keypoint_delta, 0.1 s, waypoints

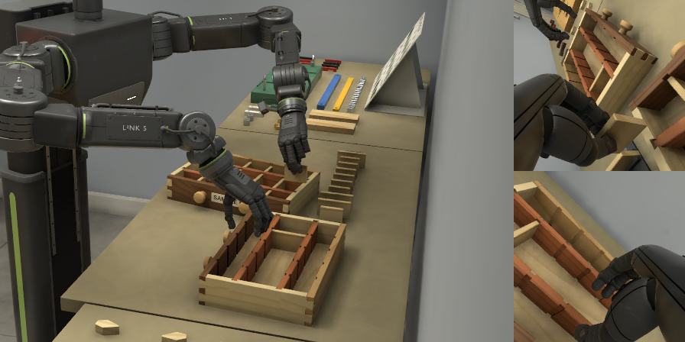R 5 605 1229, 1 100 0, 98 -1 -21, 39, tips 13 14 104, 18 65 106, 3 65 105, -10 65 103, -23 67 91. L 112 600 1511, 35 93 -11, 28 1 96, 3, tips 13 -30 104, 20 -45 106, 6 -46 105, -9 -35 47, -18 -35 43. Base. Camera 720, 2 38 93, 100 -4 0

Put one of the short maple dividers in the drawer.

R500500500495500501504500499t500500500i500500500m500499500r500500500 L458498413494503503498503511t501485495i498508496m498507497r500500500l501501501 B500501500
